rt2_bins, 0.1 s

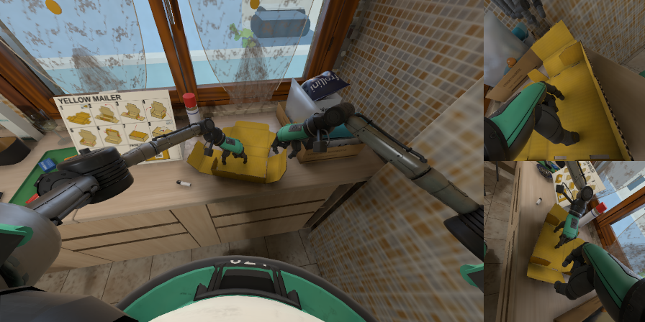R 474 -122 149, 8 -4 -100, 38 92 -1, 20, tips 15 22 124, 15 71 125, 6 43 73, -10 40 65, -22 39 59. L 532 61 16, 2 -1 -100, -12 99 -2, 53, tips 16 2 124, 15 -89 126, 6 -43 73, -10 -41 65, -21 -40 59. Base. Head 3 50. Camera 74 4 579, 64 4 -77, 6 -100 0

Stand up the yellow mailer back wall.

0 136 129 125 126 127 126 202 128 129 128 128 128 128 128 128 128 128 128 129 128 128 128 128 128 128 128 128 128 123 128 128 128 128 128 128 128 128 128 128 128 128 128 128 128 128 128 128 128 128
